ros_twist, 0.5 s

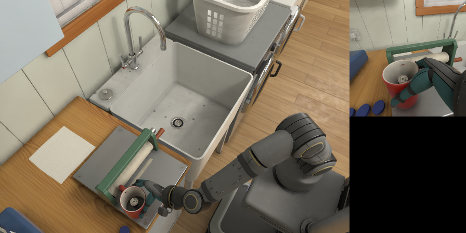R 467 405 61, 41 65 -64, 85 -53 0, 79, tips 12 -9 104, 17 84 106, 3 81 105. Camera 243 532 875, 30 -47 -83, -84 -54 0

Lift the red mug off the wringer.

twist: {linear: {x: -0.002, y: 0.001, z: 0.022}, angular: {x: 0.00, y: 0.00, z: 0.00}}
gripper: {position: 0.055}
thumb: {thumb_x: 0.004, thumb_y: 0.036, thumb_z: -0.010}
index: {index_x: 0.001, index_y: -0.027, index_z: -0.003}
middle: {middle_x: 0.000, middle_y: -0.024, middle_z: -0.006}
